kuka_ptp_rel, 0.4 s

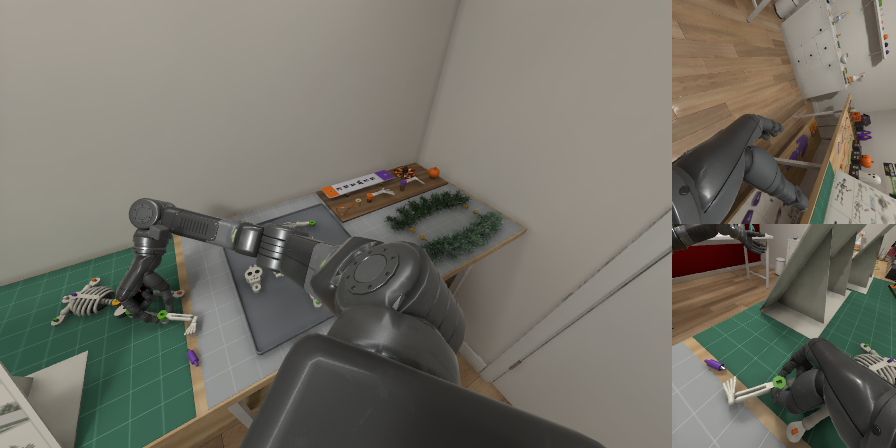R joints 53 30 -34 59 89 -97 -43, 489 -204 28, -46 15 -88, 35 94 -2, 8, tips 15 29 124, 16 59 125, 7 45 63, -10 43 56, -22 42 51. L joints -19 33 38 111 21 -44 137, 404 609 101, 100 0 -6, 3 -82 57, 96, tips 15 12 123, 21 -106 124, 4 -106 125, -13 -107 122, -28 -104 102. Torso joints 318. Base. Head -69 41. Camera 32 -78 555, 25 -70 -66, -93 -36 2

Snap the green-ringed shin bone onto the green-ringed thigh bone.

R: PTP_REL {A1 -0.50, A2 -0.59, A3 -0.26, A4 -1.74, A5 -0.56, A6 0.83, A7 -1.75}
R: GRIP(0.0)
R: SET_thumb({thumb_x -0.6, thumb_y 1.4, thumb_z -1.2})
L: PTP_REL {A1 0.10, A2 0.02, A3 -0.07, A4 -0.03, A5 -0.07, A6 -0.06, A7 0.01}
